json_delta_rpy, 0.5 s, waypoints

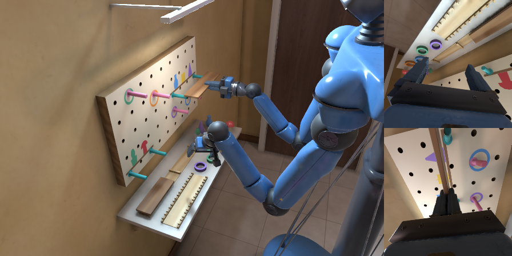R 626 -254 352, 100 0 0, 0 0 -100, 8. L 536 65 191, 47 -34 -81, 79 58 21, 90. Base. Camera 143 951 949, 36 -76 -54, -91 -41 -5

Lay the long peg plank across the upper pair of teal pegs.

{"right": {"position": {"x": 42.6, "y": -3.3, "z": 2.6}, "rotation": {"roll": 0.1, "pitch": 0.0, "yaw": -0.1}, "grip": 0.00}, "left": {"position": {"x": 0.0, "y": -0.1, "z": 0.0}, "rotation": {"roll": 0.1, "pitch": 0.1, "yaw": -0.2}}, "base": {"forward": -0.1, "left": 0.0, "turn_left": 0.0}}
